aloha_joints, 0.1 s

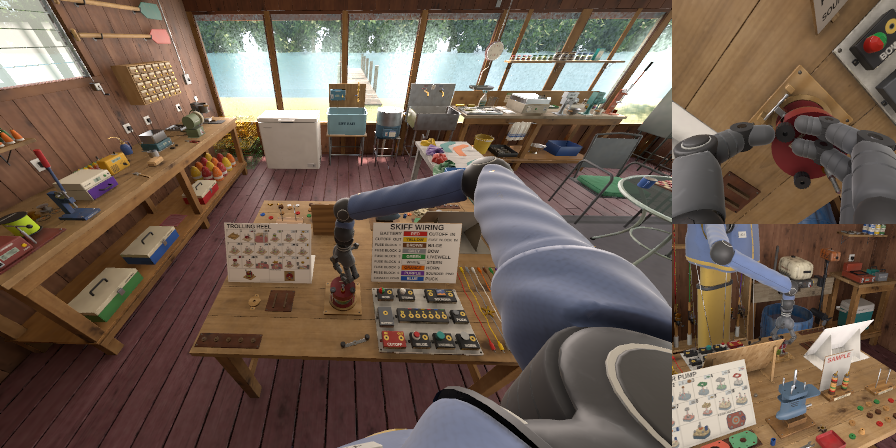R joints 83 45 -110 99 -65 -10 -53, 722 -303 104, 1 0 -100, -96 -27 -1, 21, tips 0 -22 158, 15 21 160, -15 20 160. Torso joints 919. Base. Camera 137 -40 933, 72 -28 -63, -37 -93 0
[1.444, 0.791, -1.928, 1.729, -1.139, -0.167, -0.929, 0.14, 0.000, -0.022, 0.158, 0.015, 0.021, 0.160, -0.015, 0.020, 0.160, 0.919, 0.000, 0.000, 0.000]

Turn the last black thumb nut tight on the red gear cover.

[1.473, 0.782, -1.973, 1.731, -1.111, -0.148, -1.368, 0.14, 0.000, -0.022, 0.159, 0.015, 0.021, 0.160, -0.015, 0.021, 0.160, 0.919, 0.000, 0.000, 0.000]
